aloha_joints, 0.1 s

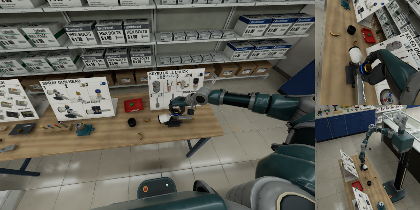R joints 82 66 -108 109 85 -32 -10, 487 -186 145, -1 0 -100, 62 78 -1, 37, tips 14 21 124, 24 74 125, 6 73 125, -10 43 56, -22 42 51. Torso joints 873. Base. Head -8 52. Camera 128 -16 707, 61 -8 -79, -14 -99 0
[1.439, 1.159, -1.880, 1.908, 1.477, -0.554, -0.174, 0.39, 0.014, 0.021, 0.124, 0.024, 0.074, 0.125, 0.006, 0.073, 0.125, -0.010, 0.043, 0.056, -0.022, 0.042, 0.051, 0.873, 0.000, 0.000, 0.000, -0.140, 0.908]

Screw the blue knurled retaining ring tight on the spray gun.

[1.331, 1.181, -1.773, 2.000, 1.061, -0.613, 0.383, 0.23, 0.020, 0.062, 0.108, 0.021, 0.053, 0.119, 0.006, 0.054, 0.118, -0.010, 0.042, 0.056, -0.022, 0.042, 0.051, 0.874, 0.000, 0.000, 0.000, -0.140, 0.909]
